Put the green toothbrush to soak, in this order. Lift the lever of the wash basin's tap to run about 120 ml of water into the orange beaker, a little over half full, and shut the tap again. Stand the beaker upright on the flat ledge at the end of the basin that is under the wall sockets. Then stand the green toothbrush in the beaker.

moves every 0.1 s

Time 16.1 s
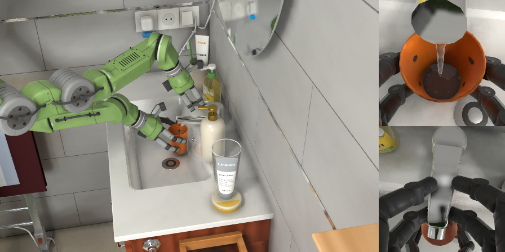C536 R501727587540590517534502406014t519488644i518518646m482510644r482484646e420672522 L485760584574564520527500404052t518535646i518466647m482468647r482533647e362720566

hold
hold
hold
hold
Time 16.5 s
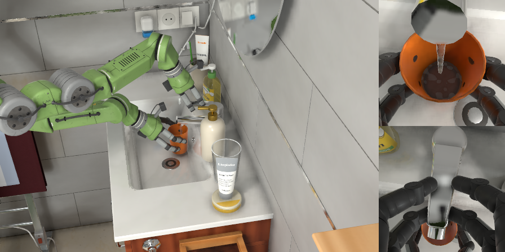C536 R501727587540590517534502406014t519488644i518518646m482510644r482484646e420672522 L485760584574564520527500404052t518535646i518466647m482468647r482533647e362720566

hold
hold
hold
hold
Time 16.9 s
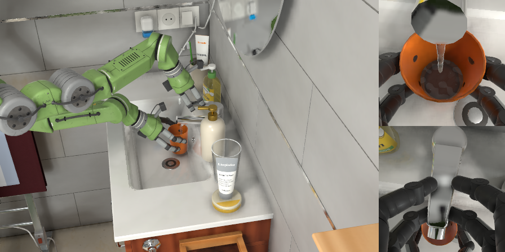C536 R501727587540590517534502406014t519488644i518518646m482510644r482484646e420672522 L485760584574564520527500404053t518535646i518466647m482468647r482533647e362720566

hold
hold
hold
hold
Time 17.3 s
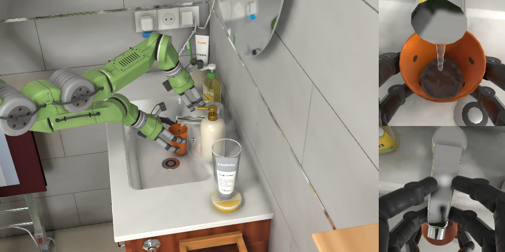C536 R501727587540590517534502406014t519488644i518518646m482510644r482484646e420672522 L485760584574564520527500404053t518535646i518466647m482468647r482533647e362720566

hold
hold
hold
hold
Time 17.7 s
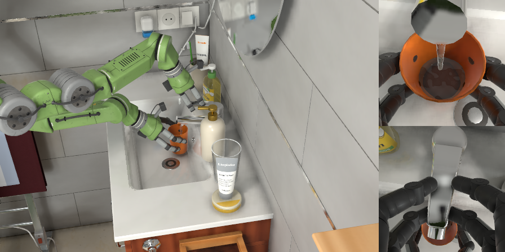C536 R501727587540590517534502406014t519488644i518518646m482510644r482484646e420672522 L485760584574564520527500404053t518535646i518466647m482468647r482533647e362720566

hold
hold
hold
hold
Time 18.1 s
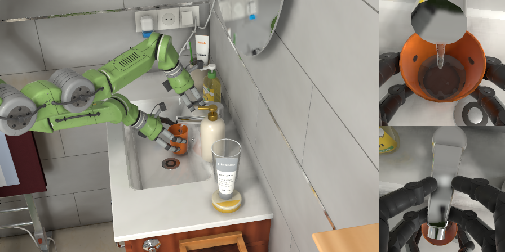C536 R501727587540590517534502406014t519488644i518518646m482510644r482484646e420672522 L485760584574564520527500404053t518535646i518466647m482468647r482533647e362720566

hold
hold
hold
hold
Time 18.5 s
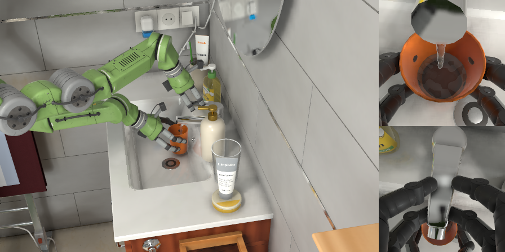C536 R501727587540590517534502406014t519488644i518518646m482510644r482484646e420672522 L485760584574564520527500404053t518535646i518466647m482468647r482533647e362720566

hold
hold
hold
hold
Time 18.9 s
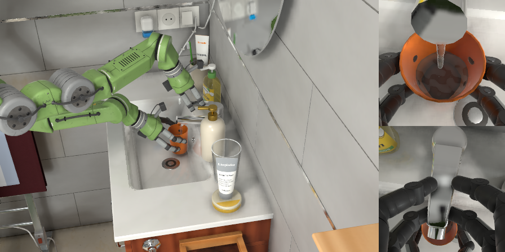C536 R501727587540590517534502406014t519488644i518518646m482510644r482484646e420672522 L485760584574564520527500404053t518535646i518466647m482468647r482533647e362720566

hold
hold
hold
hold
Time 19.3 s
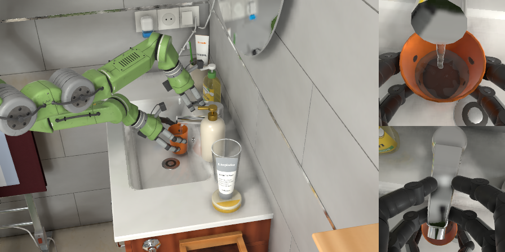C536 R501727587540590517534502406014t519488644i518518646m482510644r482484646e420672522 L485760584574564520527500404053t518535646i518466647m482468647r482533647e362720566

Lt500493500m500514497
hold
R498501499
R497504499501500496500t500503499i500488496m500496498r500510496
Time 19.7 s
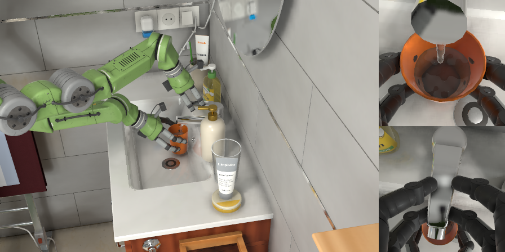C536 R501727587540590517534502406014t519488644i518518646m482510644r482484646e420672522 L485760584574564520527500404053t518535647i518466647m482468647r482533647e362720566

R495508499501500492500t500498501i500494499m500502501r500504499
R494511499502499490500t500495502i500498500m500507502r500498501
R495511499502499490500t500494502i500499501m500507502
R496510499501499491500t500494503i500498501m500506502
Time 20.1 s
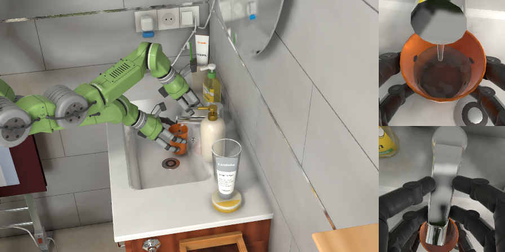C536 R500730587552583519534500406018t519485646i518519646m482515646r482482647e414684519 L485760584574564520527500404053t518535647i518466647m482468647r482533647e362720566

R498507499501500492500m500502501
Rt500499500i500497500
Rt500501499i500497500
R499504499i500496500
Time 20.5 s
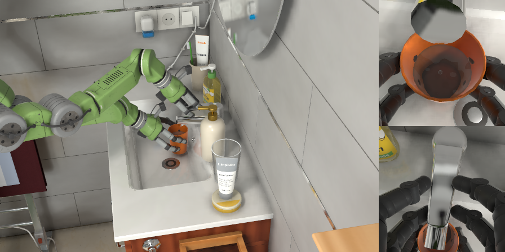C536 R499731587558579520534499406020t519482647i518519647m482517647r482483647e411689518 L485760584574564520527500404053t518535647i518466647m482468647r482533647e362720566

hold
Rt500497500i500499500m500503500r500497500
Rt500492500i500506500m500509500r500491500
Rt500491500i500509499m500509500r500491500
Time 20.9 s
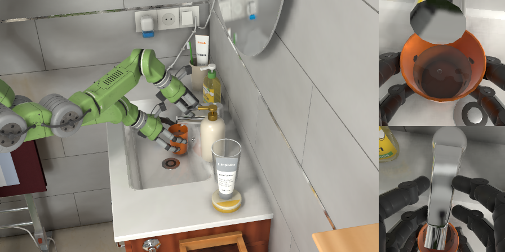C536 R499731587558579520534499406022t519481647i518519647m482519647r482481647e411689518 L485760584574564520527500404053t518535647i518466647m482468647r482533647e362720566

Ri500510500
Ri500507500r500497500
Ri500502500
Ri500499500 L498498499
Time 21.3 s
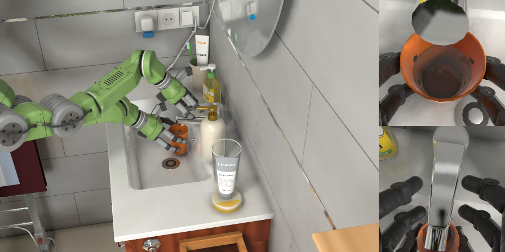C536 R499732587557580520534499406039t519473647i518529647m482526647r482474647e411689518 L485760584574565520527500404053t518535647i518466647m482468647r482533647e362720566

L497498504500498499500
L495499510500497500500
L491499518500495500500
L488498525500494500500
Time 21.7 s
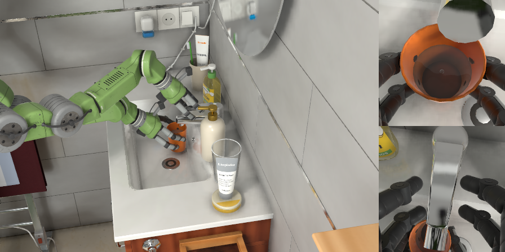C536 R499732587557579520534499406038t519473647i518527646m482527647r482473647e411689518 L484760587573565522529500404053t518535647i518466647m482468647r482533647e360720566

L487496530501493500500
L487492532501492500500
L489483532500492499500
R499498499 L491476532500492500500
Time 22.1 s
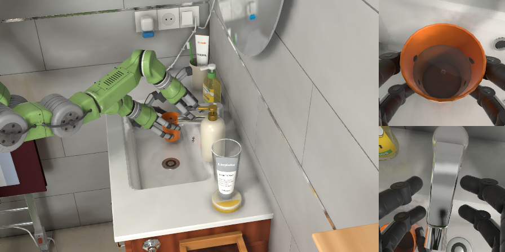C536 R499732587557580520534499406038t519473647i518527646m482527647r482473647e411689518 L478758599571564530539500408053t518535647i518466647m482468647r482533647e358720567

R497492498 L493470531500492500500
R494485498 L494466531501492500500
R491476497 L494466531501493500500
R488469495 L493468532501493500500t500489498i500516497m500515497r500484497
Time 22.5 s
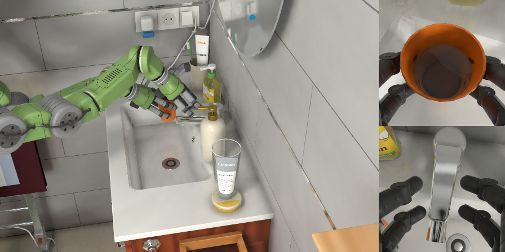C536 R498727586557579520534499406038t519473647i518527646m482527647r482473647e410689517 L474745615567564538549500413053t518535647i518466647m482468647r482533647e360718569

R486466488 L491473535500492500500
R485468479 L490479539500491500500
R484473465 L489487541500491500500
R483477454500500501500e494506487 L488492542501491500500e509501510
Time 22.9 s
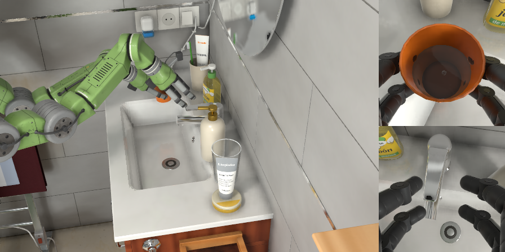C536 R492714578558579520535499406038t519473647i518527646m482527647r482473647e407692512 L470736631562564545559499419052t518534647i518466647m482468647r482532647e363716572

R483480448499500502500 L486496541501491500500
R483479446500500502500 L486498542501491500500
R483479445500501502500 L487499540500491500500
R483479446 L488499537500492500500
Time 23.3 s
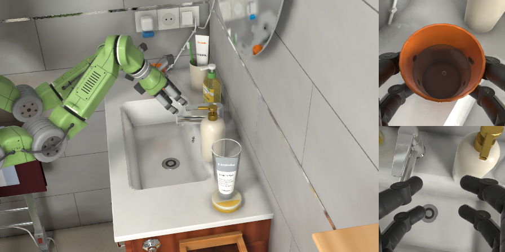C536 R486705557556580521535500406038t519473647i518527646m482527647r482473647e402696500 L464736649556564552569500427052t518534647i518466647m482468647r482532647e366716576

R483480447499501502500 L490500529501494500500
R483481448 L493504520501496500500
R484482452499501502500 L496508510
R486484458 L497511503500498500500
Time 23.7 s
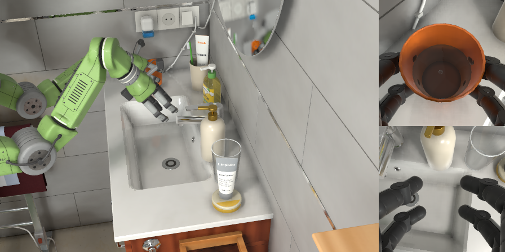C536 R481698538556581520534500406038t519473647i518527646m482527647r482473647e397697490 L461737658553564556573500431052t518534647i518466647m482468647r482532647e367716579

R490488469 L498511499
R493492479 L500509499
R496496489 L500505499t500496499i500509498m500508498r500492498
Lt500506500i500496500m500495500r500505500
